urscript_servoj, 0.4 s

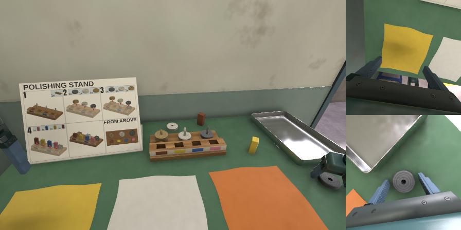R joints 45 94 -62 101 -105 58 44, 398 -558 18, 29 -17 -94, -50 -87 1, 77. L joints 125 73 -106 116 -73 102 44, 368 333 209, -1 0 -100, 1 -100 0, 110. Torso joints 318. Base. Head -6 31. Camera 119 -9 468, 85 -9 -52, -10 -99 0
servoj([0.7822, 1.6469, -1.0838, 1.7622, -1.8251, 1.0091, 0.7597]) # right
rq_move(76) # right
servoj([2.1895, 1.2710, -1.8550, 2.0209, -1.2695, 1.7744, 0.7619]) # left
rq_move(0) # left
set_torso([0.318])
set_base([0.000, 0.000, 0.0000])
set_head([-0.1008, 0.5493])

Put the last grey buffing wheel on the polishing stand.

servoj([0.7789, 1.6450, -1.0865, 1.7607, -1.8283, 1.0032, 0.7618]) # right
rq_move(90) # right
set_head([-0.1003, 0.5510])
